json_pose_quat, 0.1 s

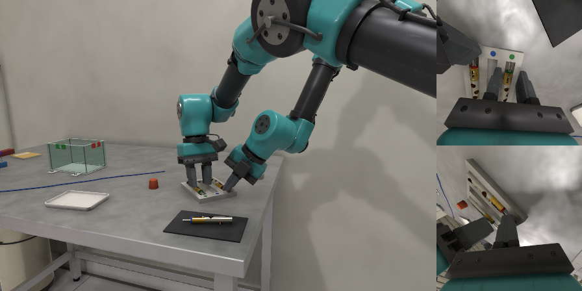R 649 -67 33, 56 17 -81, -78 -24 -58, 0. L 712 -19 45, -16 8 -98, 47 88 0, 30. Camera 270 531 293, 56 -80 -21, -82 -57 0
{"right": {"position": [0.649, -0.067, 0.033], "rotation": [0.245, -0.766, 0.565, -0.184], "gripper": 0.000}, "left": {"position": [0.712, -0.019, 0.045], "rotation": [0.087, -0.240, -0.967, -0.022], "gripper": 0.030}}

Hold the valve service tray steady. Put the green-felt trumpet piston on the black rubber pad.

{"right": {"position": [0.648, -0.067, 0.027], "rotation": [0.245, -0.766, 0.565, -0.185]}, "left": {"position": [0.711, -0.020, 0.031], "rotation": [0.086, -0.240, -0.967, -0.022]}}
